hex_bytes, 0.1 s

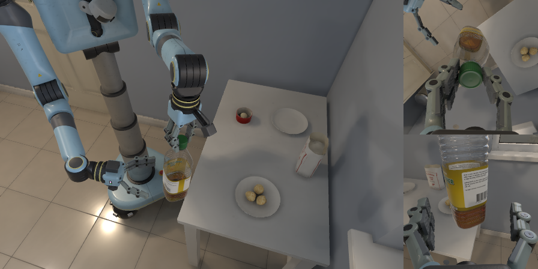R -157 725 434, 99 16 -5, -4 -3 -100, 104. L -57 558 448, -14 99 -4, 80 13 58, 34. Camera 1075, 0 76 65, 100 0 0

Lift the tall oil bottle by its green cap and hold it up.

8047F481180A8167F40008057EE7F18037FD81DC1E
